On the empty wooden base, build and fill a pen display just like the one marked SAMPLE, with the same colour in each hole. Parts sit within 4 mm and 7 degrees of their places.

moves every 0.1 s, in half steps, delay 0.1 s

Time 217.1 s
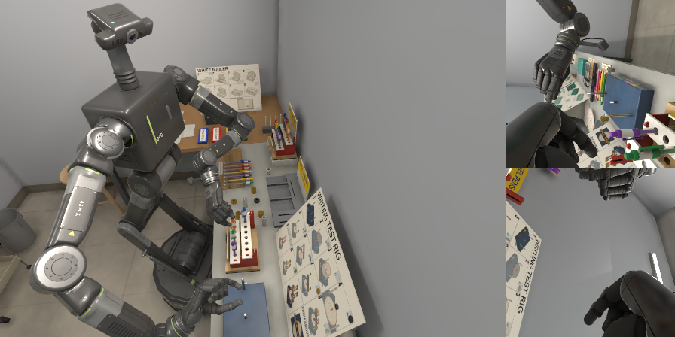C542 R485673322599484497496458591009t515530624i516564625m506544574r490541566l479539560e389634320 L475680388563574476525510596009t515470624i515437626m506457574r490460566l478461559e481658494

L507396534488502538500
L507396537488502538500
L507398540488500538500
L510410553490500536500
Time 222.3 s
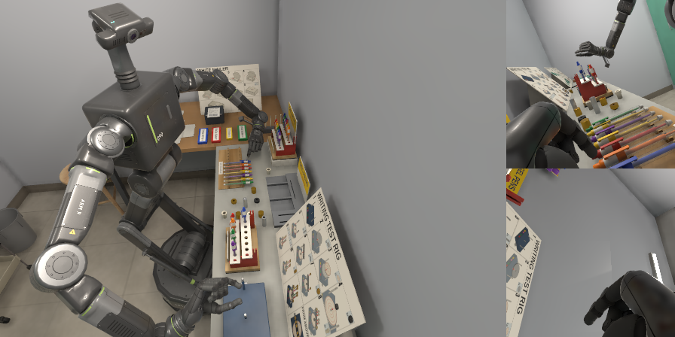C542 R485673322599484497496458591009t515530624i516564625m506544574r490541566l479539560e389634320 L486719519471580447492553584009t515470624i515437626m506457574r490460566l478461559e447642576

L492532485e494532487
L494524487e493524490
L496512493e496512493
hold
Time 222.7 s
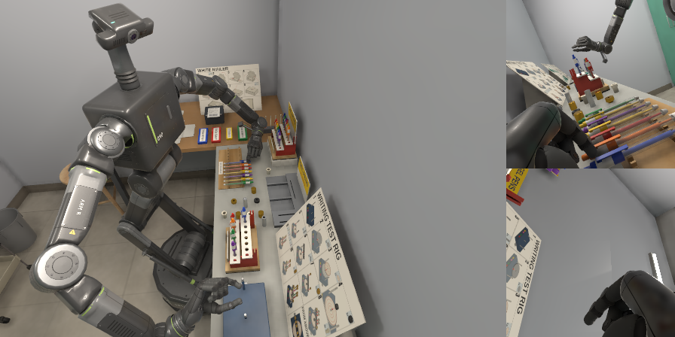C542 R485673322599484497496458591009t515530624i516564625m506544574r490541566l479539560e389634320 L484726516471580447491553585009t515470624i515437626m506457574r490460566l478461559e445649573

hold
L500500500
hold
Lt500495500i501506500
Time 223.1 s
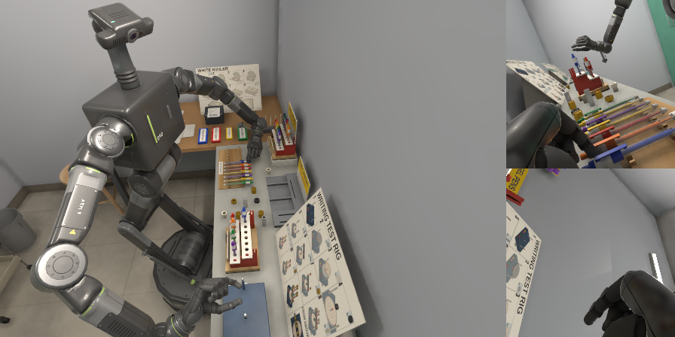C542 R485673322599484497496458591009t515530624i516564625m506544574r490541566l479539560e390634320 L484726516471580447491553585009t515470624i515437626m506457574r490460566l478461559e445650573

hold
Li501506500
Lt499500500i500502500
Lt500499499i500502499m500500499r500500499
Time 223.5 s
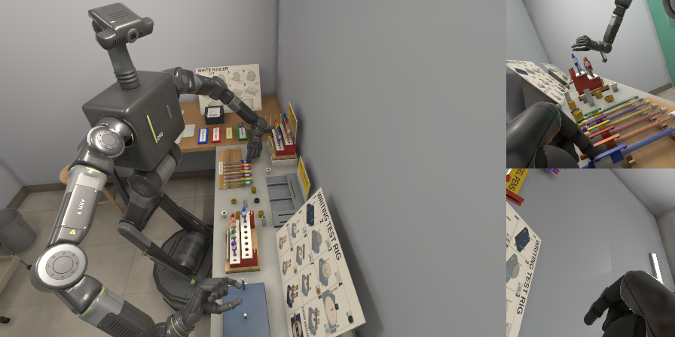C542 R485673322599484497496458591009t515530624i516564625m506544574r490541566l479539560e390634320 L484726516471580447491553585003t515467625i516441626m506457574r490460566l478461559e445650573

Ll501500499
L500496500501502499500
L500490500504504499500t500499500m500500499r500500499
L499486499508506500500e497490508
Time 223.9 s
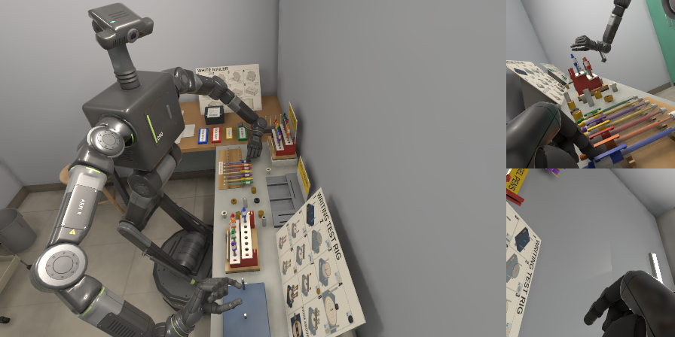C542 R485673322599484497496458591009t515530624i516564625m506544574r490541566l479539560e390634320 L484725516471580448492552585003t515467624i516442626m506457573r490460565l479461559e445649573

L499484499510508499500e497490508
L499482499511508498500e498486510
L499478499511508498500
L497478497513508499500
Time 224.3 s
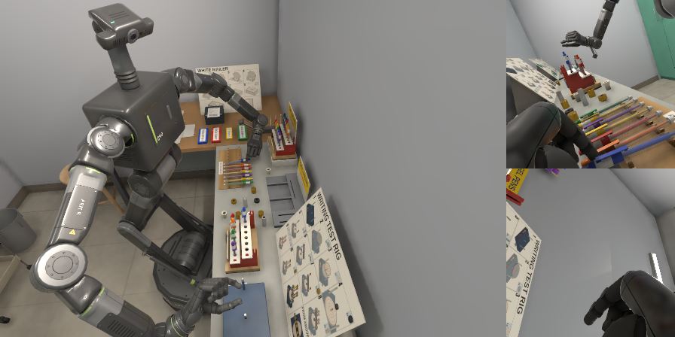C542 R485673322599484497496458591009t515530624i516564625m506544574r490541566l479539560e389634320 L483722516469584456497545589004t515468624i516442625m506456573r490460565l479461558e445647575

L496478496516508499500
L494478497514508501500
L494480497511506501500
L496486498507504499500
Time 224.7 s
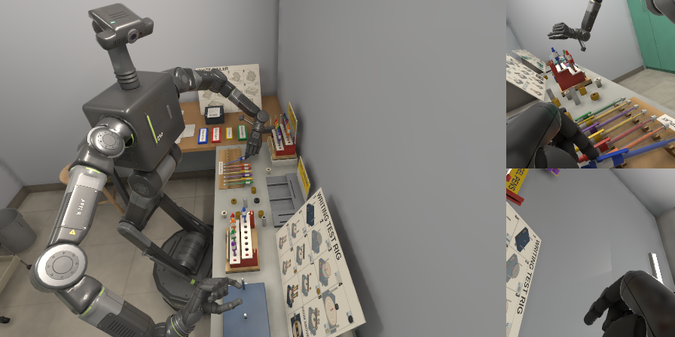C542 R485673322599484497496458591009t515530624i516564625m506544574r490541566l479539560e389634320 L482718516467588467503536593004t515468624i516442625m506456573r490460565l479461558e445642577

L497494500504502499500
hold
hold
L501478499
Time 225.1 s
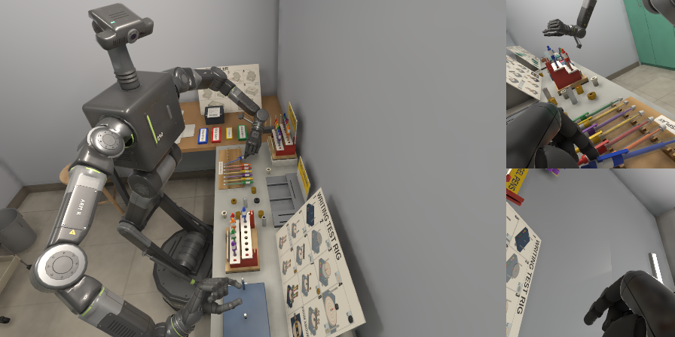C542 R485673322599484497496458591009t515530624i516564625m506544574r490541566l479539560e389634320 L482717515467589470504533594004t515468624i516442625m506456573r490460565l479461558e445640578

L501456499t501494499i501505499m500500499r500500499l500500499
L500434494499502499500t501489497i501509497m500500497r500500497l500500498
L498424483497504497500t501488496i502510496m500500497l500500497
L499414463493510493500t501488496i502511496m500500497r500500497
